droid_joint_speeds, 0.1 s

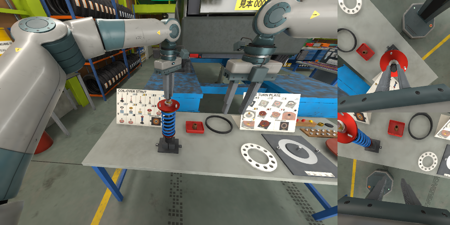R joints 138 46 -111 115 -55 90 64, 479 -237 428, 0 0 -100, -2 -100 0, 50. L joints 118 9 -101 72 -63 93 -69, 649 0 401, 0 0 -100, -77 64 0, 21. Torso joints 681. Base. Head 0 36. Camera 144 -2 662, 81 0 -59, 0 -100 0

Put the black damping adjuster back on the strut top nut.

[-0.01, 0.00, 0.00, -0.01, 0.00, 0.00, -0.01, 0.61, -0.04, 0.01, -0.01, 0.02, -0.03, -0.03, 0.01, 0.99, -0.001, 0.000, 0.000, 0.00, 0.00, 0.00]
